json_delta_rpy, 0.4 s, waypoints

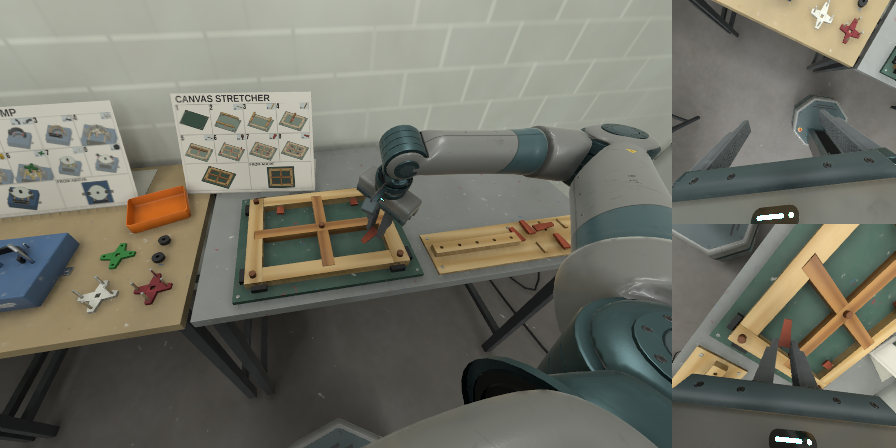R 501 -320 72, 23 -6 -97, 92 35 19, 21. L 340 433 302, 0 0 -100, 28 -96 0, 128. Base. Head -25 46. Camera 127 -34 565, 63 -29 -72, -42 -91 0

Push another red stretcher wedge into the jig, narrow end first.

{"right": {"position": {"x": 44.6, "y": 132.1, "z": 0.7}, "rotation": {"roll": -8.7, "pitch": 1.0, "yaw": 30.0}, "grip": 0.14}, "left": {"position": {"x": 0.0, "y": 0.6, "z": -0.4}}, "base": {"forward": -0.1, "left": 0.1, "turn_left": 0.0}}
